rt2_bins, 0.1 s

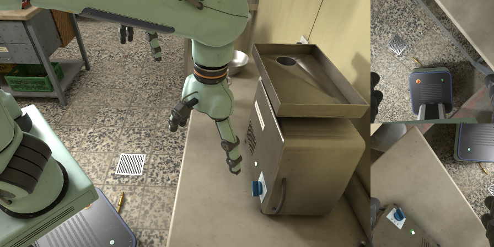R 403 -467 264, 0 0 -100, 0 100 0, 152, tips 0 -92 177, 15 90 178, -15 90 178. L 530 -44 314, 0 0 -100, 0 -100 0, 152, tips 0 92 177, 15 -91 178, -15 -91 178. Camera 114 -711 669, 50 53 -68, 73 -68 1

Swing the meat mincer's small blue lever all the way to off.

0 128 128 128 128 128 128 0 128 128 128 128 128 128 128 128 128 128 128 136 128 128 128 0 128 128 128 128 128 128 128 128 128
